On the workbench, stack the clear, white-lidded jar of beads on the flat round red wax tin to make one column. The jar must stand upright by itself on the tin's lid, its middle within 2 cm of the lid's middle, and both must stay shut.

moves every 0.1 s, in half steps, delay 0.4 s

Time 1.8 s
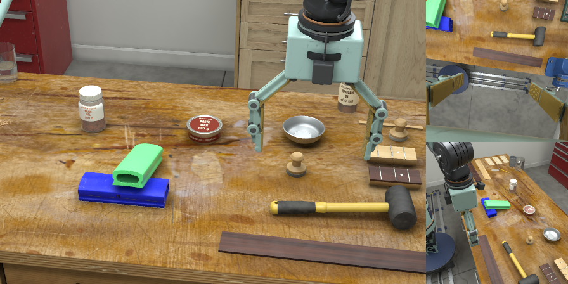C534 R543678510500600500599500488176e443544472

hold
R491502510
R478504526
R460508546
R446510561
R436512574
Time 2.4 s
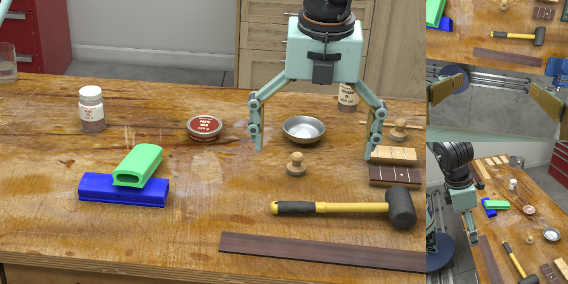C534 R542678510500600500599500488176e442544472

R428514586
R423516590
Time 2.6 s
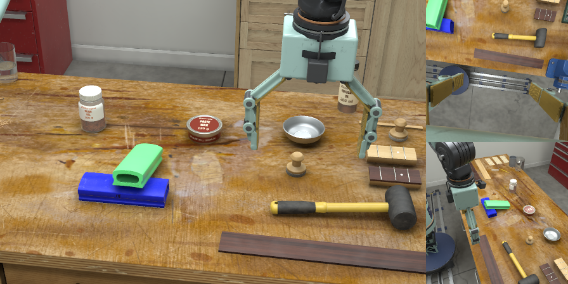C534 R538679515500600500599500488176e440543473

R423516590
R425516589
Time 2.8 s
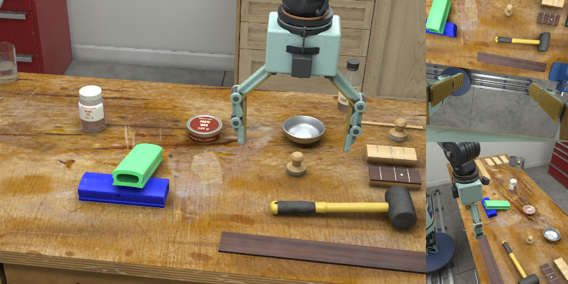C534 R532680522500600499599499488176e437542476

R422516588503500503493
R423516590
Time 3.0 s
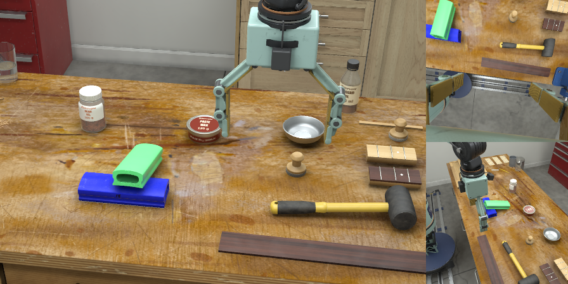C534 R524682531501600499599499488176e433541480

R423514590503500503488
R423516590
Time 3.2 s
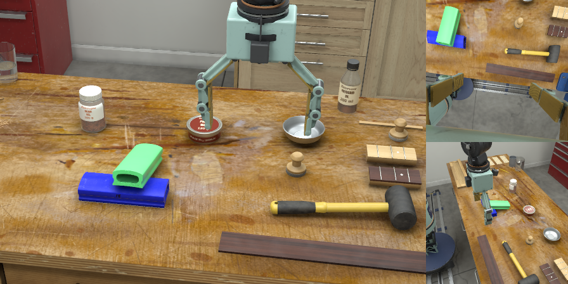C534 R516684540501600499599499488176e430541484

R422516588503498503495
R425516589
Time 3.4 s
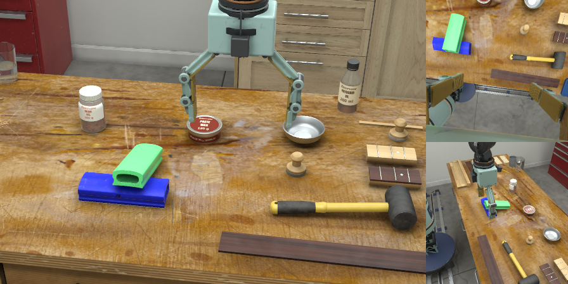C534 R508685549501600499599499487171e427541488

R424516591503500503496
R424516592
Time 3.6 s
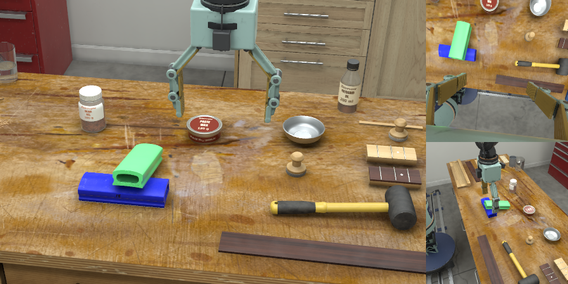C534 R500687559501600499599499487164e424541493

R423516590503500503495
R423516590
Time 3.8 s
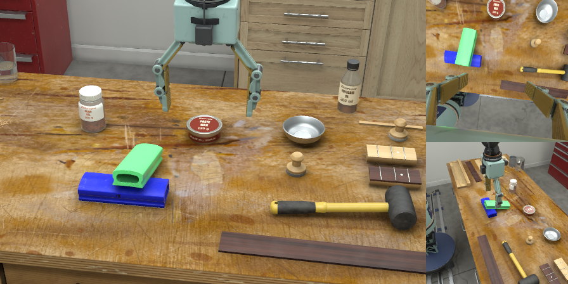C534 R492689568501600499599499488159e421542497

R423516590503500503495
R423516590
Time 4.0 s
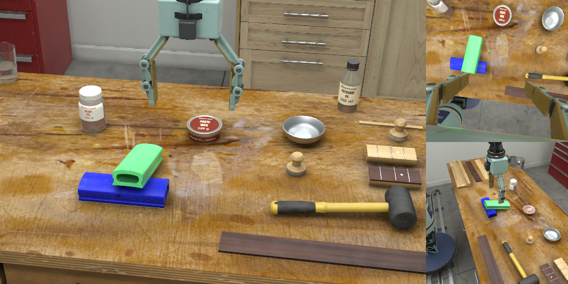C534 R484690577501600498599499487155e419543502

R424516591503500503495
R426518591
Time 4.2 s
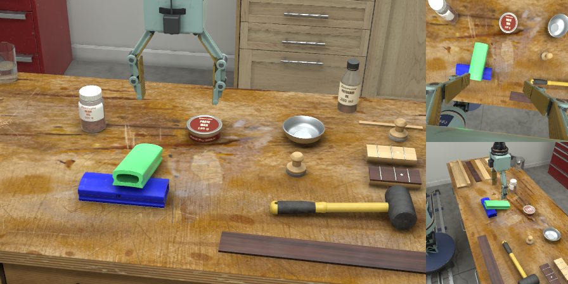C534 R476692586501600498599499488150e416544507

R426516591505498502496
R423516590
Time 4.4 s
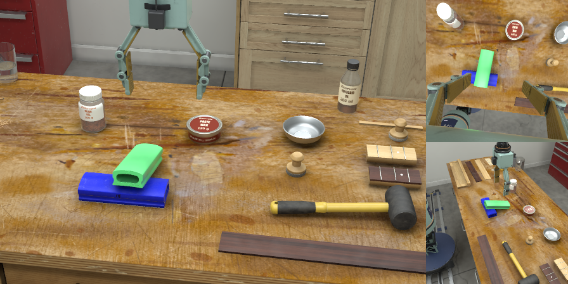C534 R468693595501600498599499487145e413546513

R423516590503500501495
R425516589
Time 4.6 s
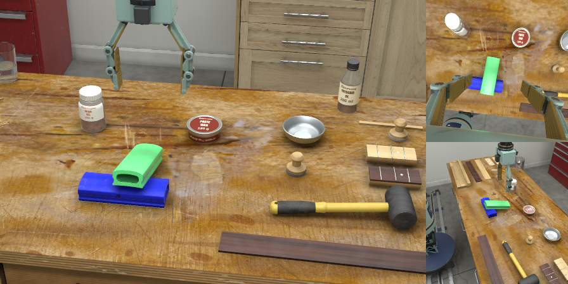C534 R461695604501600498599499487140e411548518

R424518592503500503495
R424518591
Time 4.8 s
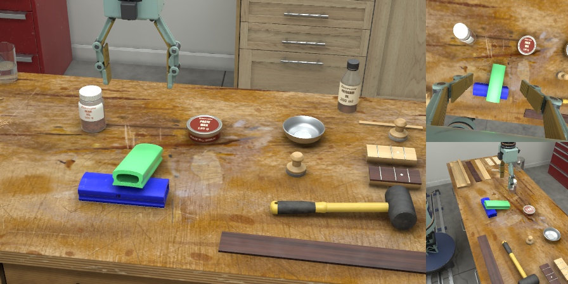C534 R453697614501600499599499488136e408550524

R424520591505500502495
R428530586
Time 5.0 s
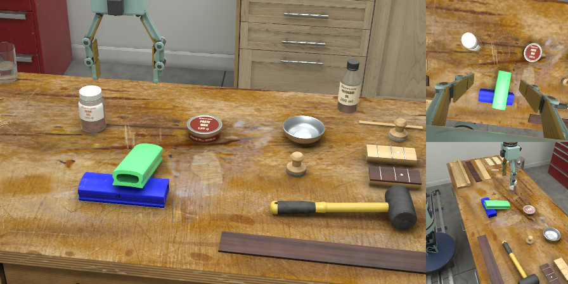C534 R445698623501600498599499488131e405553530

R432542580
R448554565
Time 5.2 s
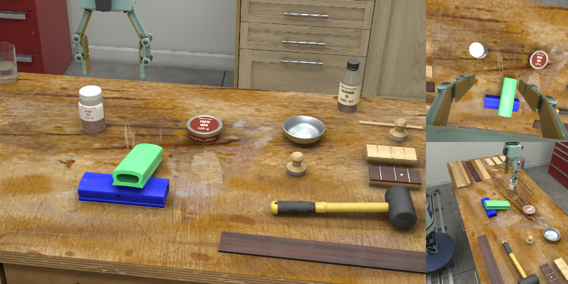C534 R437700632501600498599499487126e402557537

R462560547
R480554525
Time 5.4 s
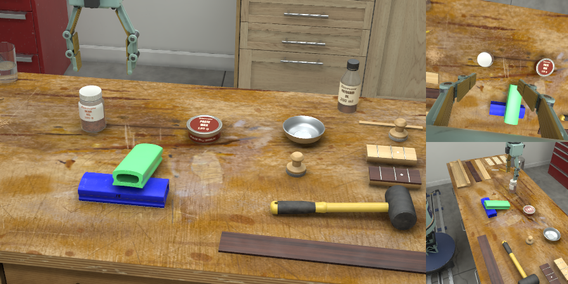C534 R429703641501600498599499487121e399561543

R492544512
R500526504
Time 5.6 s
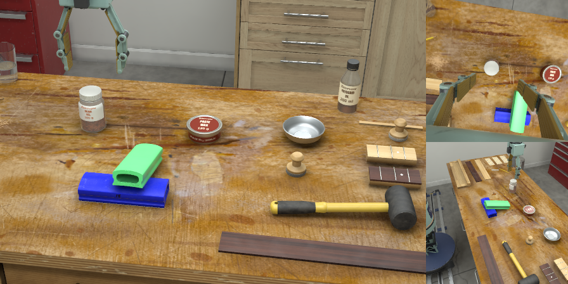C534 R423708648501600498599499487121e396566549

R502512499
hold
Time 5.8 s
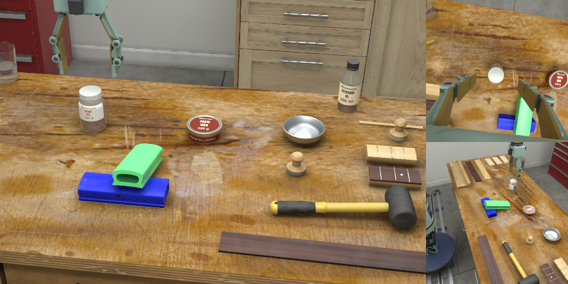C534 R420714651500600498599499487121e396569553

hold
R502502499
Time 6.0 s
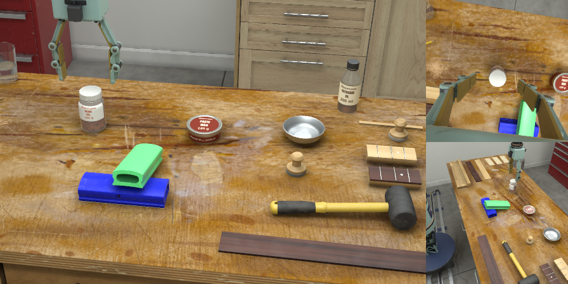C534 R420717651500600499599500488121e396570554

R502518499
R504538499500500500493
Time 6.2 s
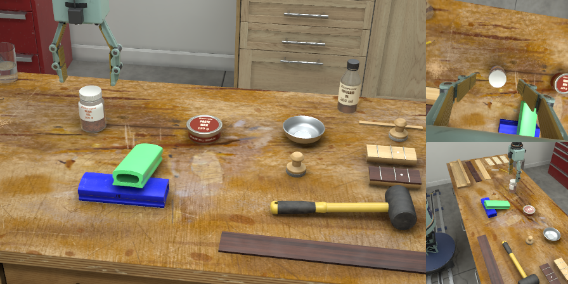C534 R420717651500600500599500487121e396570554

R504562499
R502572499500498500484
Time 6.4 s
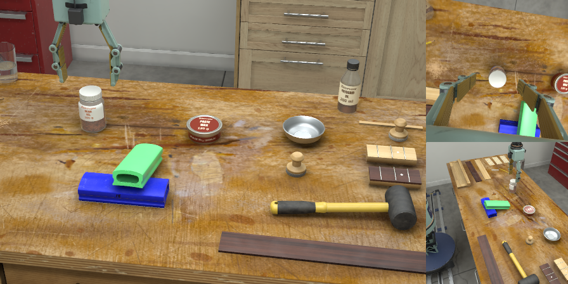C534 R420717651500600500599500487121e396570554

R500570500
R500560500500500500490
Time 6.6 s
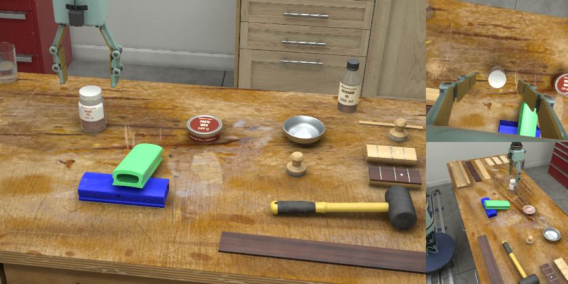C534 R420721651500600500599500487121e397571555

R500542500
R500530500502500499500
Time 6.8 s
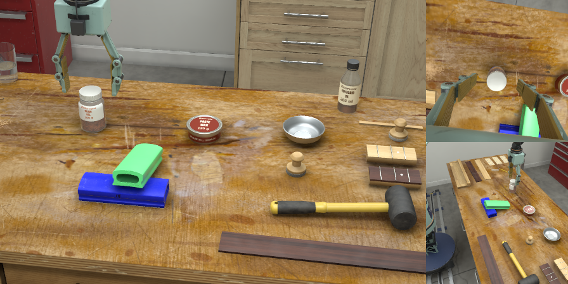C534 R421728651500600500599500488106e398575558

R500516500
R500504500
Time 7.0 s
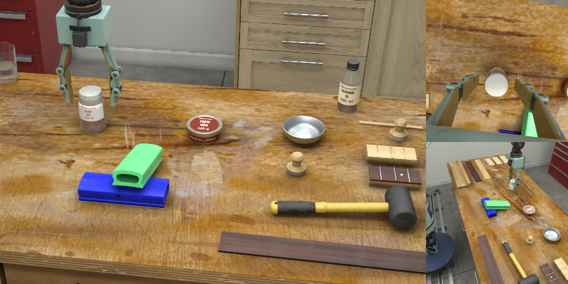C534 R421735651499600499599500488097e398578561

hold
R500500500500500500460
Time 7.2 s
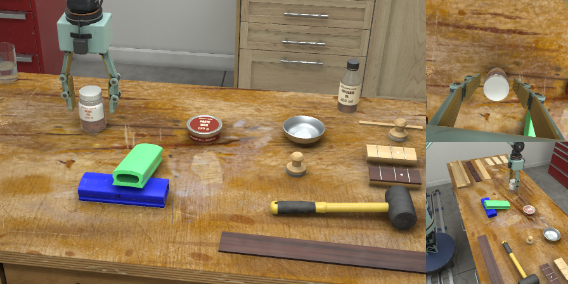C534 R421739651500600499599500488096e399579563

R500500500500500500460
R500500500500500500460
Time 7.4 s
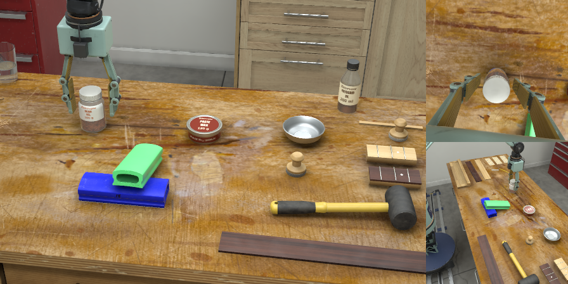C534 R421739651500600500599500488096e399580563

R500500500500500500462
hold
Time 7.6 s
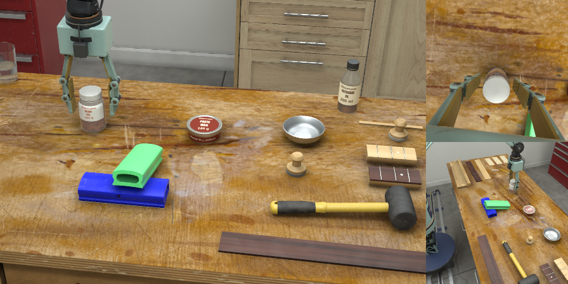C534 R421739651500600500599500488096e399579563

hold
hold
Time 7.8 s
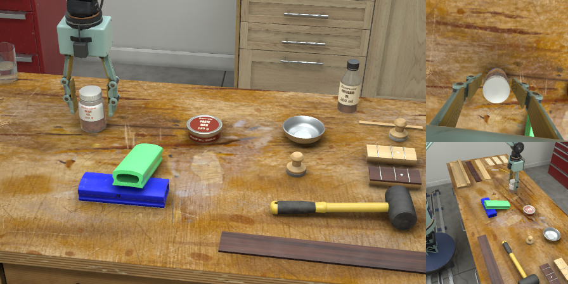C534 R421739651500600500599500488074e399580563

hold
R500482500
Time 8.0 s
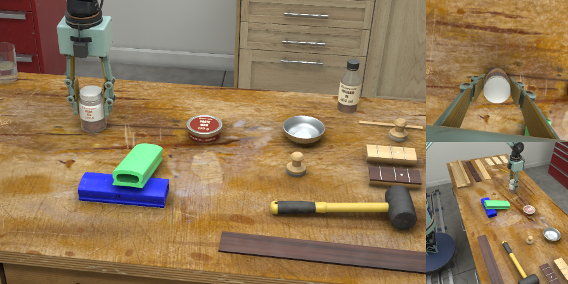C534 R421739651500600500599500488067e399579563

R502462499
R510436498
R523426498
R551432493
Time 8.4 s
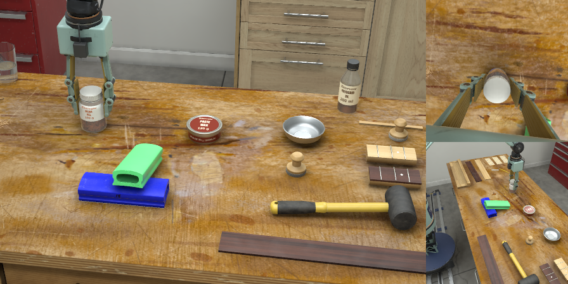C534 R421739651500600500599500488067e399579562

R581446488
R604476486
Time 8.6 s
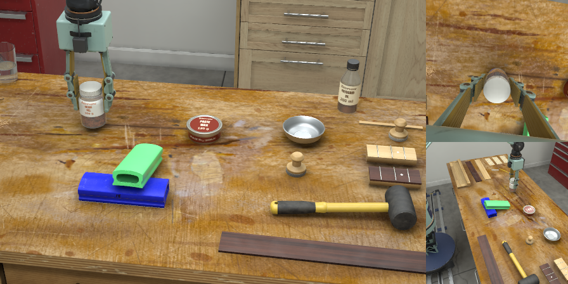C534 R421732651500600500599500488067e398576560

R610492485
R611500487
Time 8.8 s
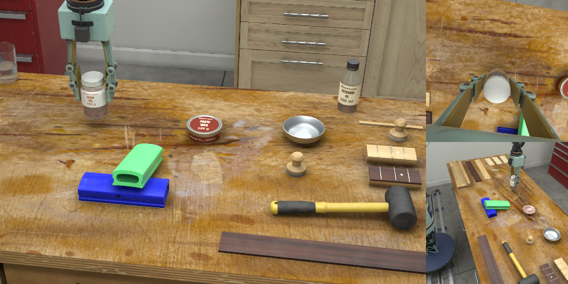C534 R425724650500600500599500488067e400573556

R611500487
R610500485
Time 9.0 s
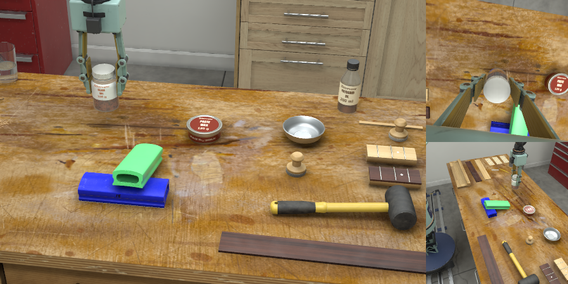C534 R436721649499600500599501488067e405573554

R612500485
R612500485
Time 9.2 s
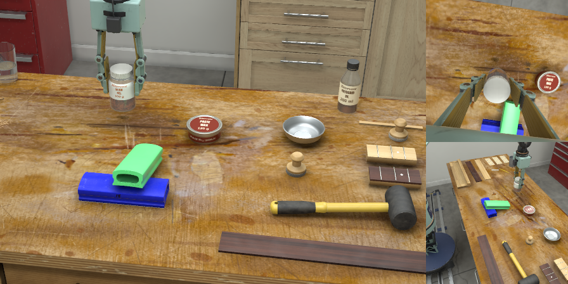C534 R447721648498600500599502488067e412575554

R610500485
R604502486
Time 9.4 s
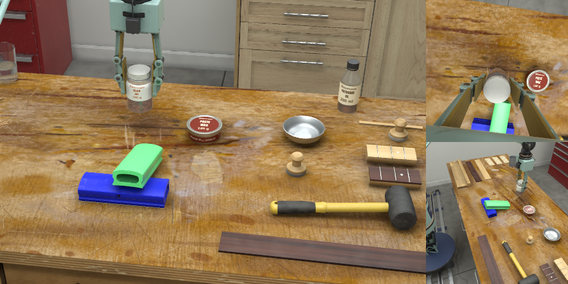C534 R459721646498600499599502488067e418577553

R597506486
R579520489
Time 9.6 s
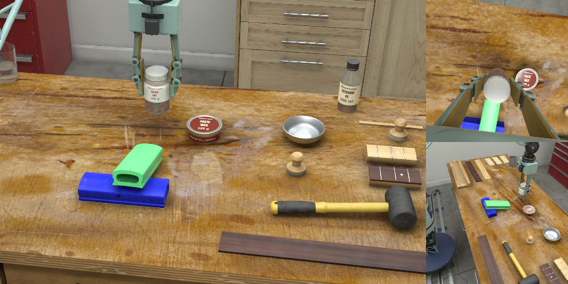C534 R470721645498600500599502488067e425579553

R557526493
R533528496
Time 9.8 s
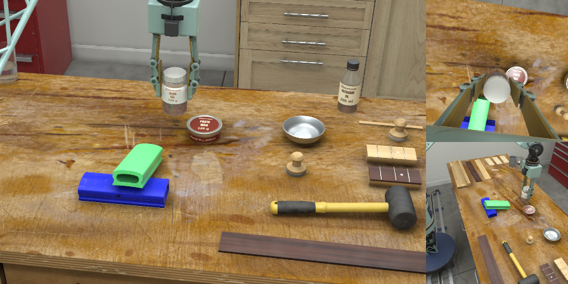C534 R481721643498600499599502488067e431582552

R515524499
R503512501
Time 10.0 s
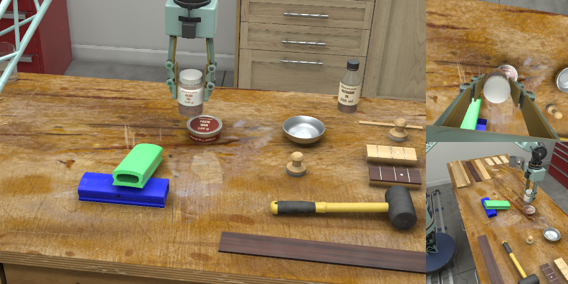C534 R490723642498600500599502488067e436585552

hold
hold
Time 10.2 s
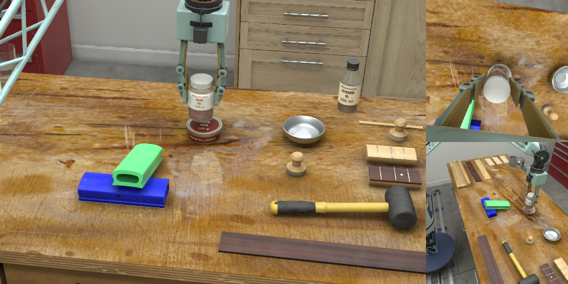C534 R494726641498600499599501488067e439588553

hold
hold
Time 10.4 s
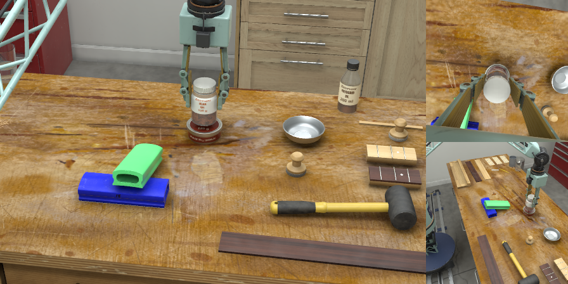C534 R495728641499600500599501488067e439589553

R501504497
R501508497
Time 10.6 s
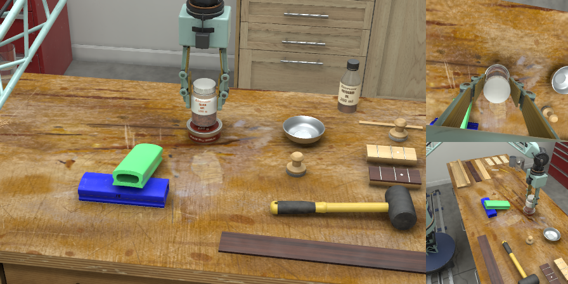C534 R494728641500600500599500488067e439588553

R502510499
R500508500
R500508500
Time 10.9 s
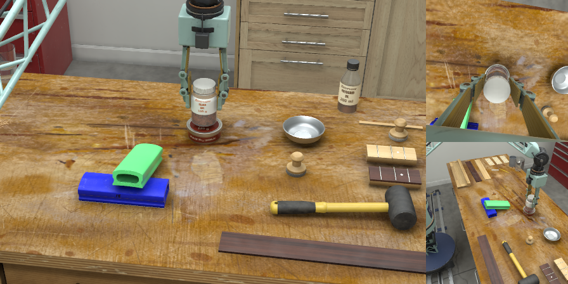C534 R494728641500600500599500488067e439588553

R500510500
R500500500
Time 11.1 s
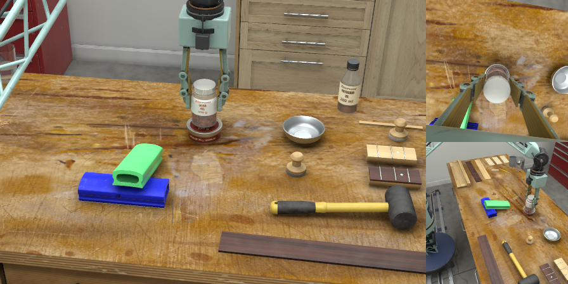C534 R495729641500600500599500488067e439589553

hold
hold
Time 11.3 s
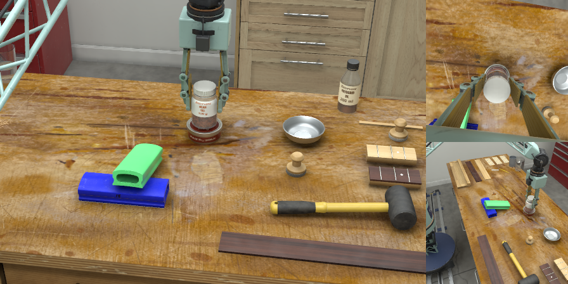C534 R495730641500600500599500488067e439589554

hold
hold
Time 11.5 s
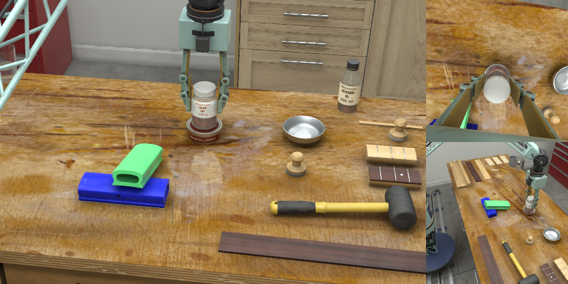C534 R495730641500600500599500488067e439589554

hold
R500500500500500500525
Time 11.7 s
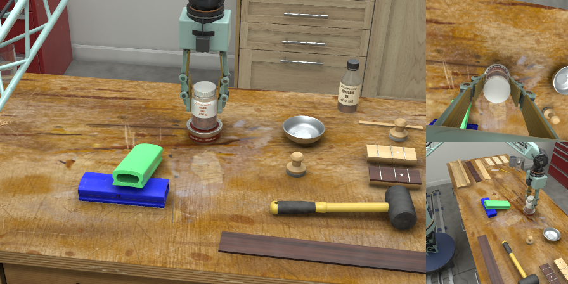C534 R495730641500600500599500488067e439589554

hold
hold
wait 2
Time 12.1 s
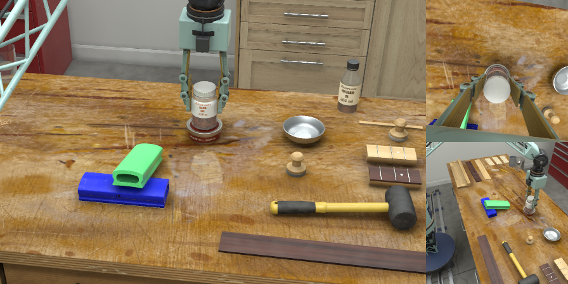C534 R495730641500600500599500488067e439589554

hold
R500500500500500500504
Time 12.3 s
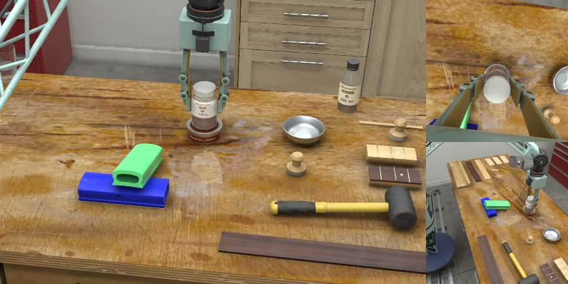C534 R495730641500600500599500488079e439589554

R500488500
R500470500500500500503
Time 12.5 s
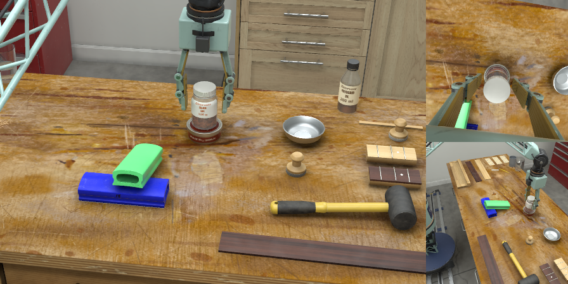C534 R495730641500600500599500488092e439589554

R500448500
R500434500500502500504
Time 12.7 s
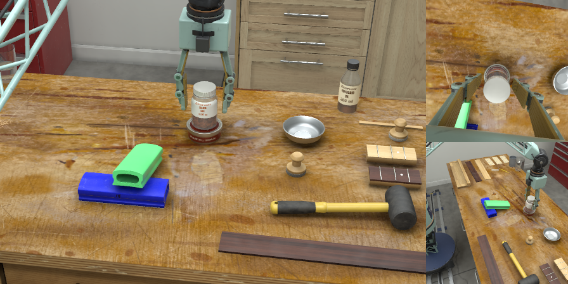C534 R495730641500600500599500488095e439589554

R498424501
R498418501500500500503
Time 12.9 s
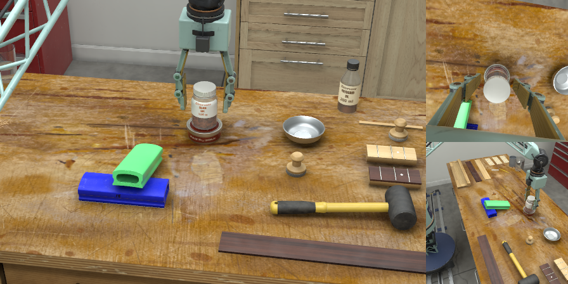C534 R495729641500600500599500488098e439588553

R500422500
R499428498498500501504
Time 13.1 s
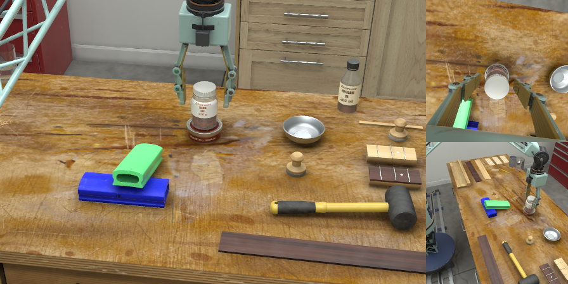C534 R495723641500600500599500488102e437585551

R500444500498500501500
R501458502
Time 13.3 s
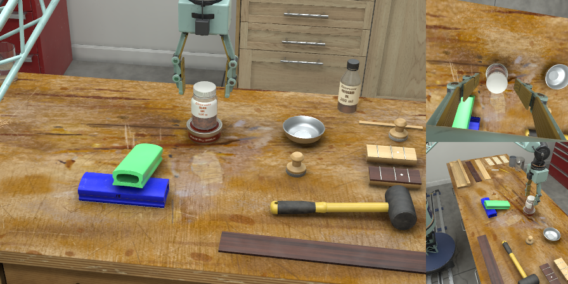C534 R495715641500600500599500487105e436582549

R500476500
R500490500
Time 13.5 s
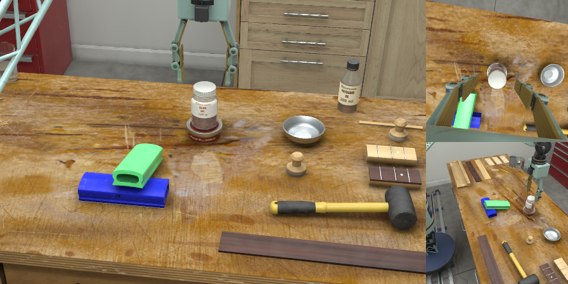C534 R494706641500600501599500488109e435579547

R500500500
hold
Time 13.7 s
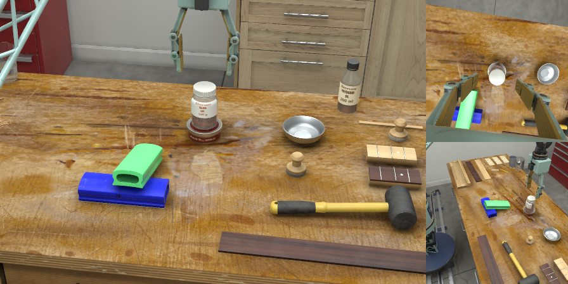C534 R494701641500600500599500488110e434578546

hold
hold
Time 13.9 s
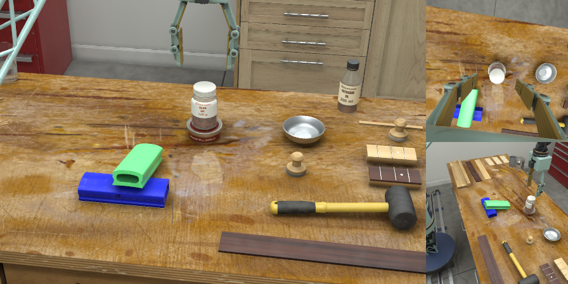C534 R495699641500600500599500488110e434578546

hold
hold
